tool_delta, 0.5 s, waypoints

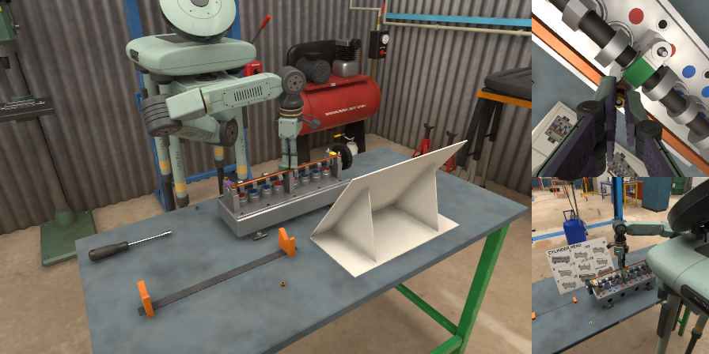R 61 467 978, 0 100 0, 29 0 96, 6. Base. Camera 652, -1 47 88, 100 3 0

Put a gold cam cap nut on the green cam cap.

R498499501500500633498 B500500500
